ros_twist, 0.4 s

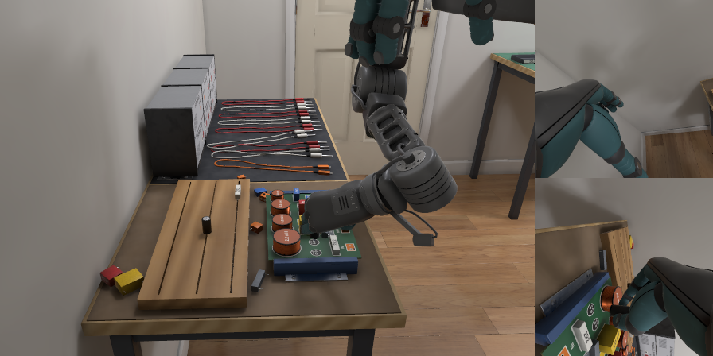R 349 -51 82, -11 -70 -71, 98 -18 2, 5, tips 15 32 124, 16 60 125, 7 45 63, -10 43 55. L 449 243 459, 0 0 -100, -100 0 0, 96, tips 15 12 123, 21 -106 124, 4 -106 125, -13 -107 122. Base. Camera 702 497 514, -38 -81 -45, -90 43 -1

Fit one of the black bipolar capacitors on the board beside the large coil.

right_twist: {linear: {x: -0.002, y: 0.001, z: -0.037}, angular: {x: -0.01, y: 0.01, z: 0.01}}
right_gripper: {position: 0.000}
right_thumb: {thumb_x: 0.000, thumb_y: 0.000, thumb_z: 0.000}
right_index: {index_x: 0.000, index_y: 0.000, index_z: 0.000}
right_middle: {middle_x: 0.000, middle_y: 0.000, middle_z: 0.000}
right_ring: {ring_x: 0.000, ring_y: 0.000, ring_z: 0.000}
left_twist: {linear: {x: 0.000, y: 0.000, z: 0.000}, angular: {x: 0.00, y: 0.00, z: 0.00}}
left_gripper: {position: 0.096}
left_thumb: {thumb_x: 0.000, thumb_y: 0.000, thumb_z: 0.000}
left_index: {index_x: 0.000, index_y: 0.000, index_z: 0.000}
left_middle: {middle_x: 0.000, middle_y: 0.000, middle_z: 0.000}
left_ring: {ring_x: 0.000, ring_y: 0.000, ring_z: 0.000}
cmd_vel: {linear: {x: 0.000, y: 0.000}, angular: {z: 0.000}}
